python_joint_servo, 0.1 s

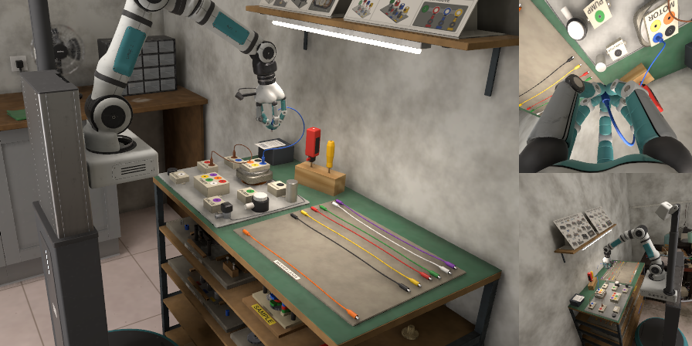R joints 4 16 106 -2 47 -9, 603 -48 293, 18 -4 -98, 98 10 17, 4, tips 0 -14 143, 11 -3 146, 5 7 144, -5 6 144, -10 -4 146. Torso joints 750. Base. Camera -353 -1459 817, 50 78 -38, 85 -53 2
arm.servo_j([0.077, 0.285, 1.852, -0.034, 0.822, -0.149])
arm.gripper.move(0.004)
arm.move_thumb(0.000, -0.014, 0.143)
arm.move_index(0.011, -0.003, 0.146)
arm.move_middle(0.005, 0.007, 0.144)
arm.move_ring(-0.005, 0.006, 0.144)
arm.move_little(-0.010, -0.004, 0.146)
torso.move(0.750)
base.move(0.000, 0.000, 0.000)

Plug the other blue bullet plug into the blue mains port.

arm.servo_j([-0.053, 0.277, 1.862, -0.070, 0.807, 0.209])
arm.gripper.move(0.032)
arm.move_thumb(0.000, 0.011, 0.123)
arm.move_index(-0.032, 0.011, 0.097)
arm.move_middle(-0.017, -0.025, 0.105)
arm.move_ring(0.018, -0.026, 0.105)
arm.move_little(0.031, 0.011, 0.100)
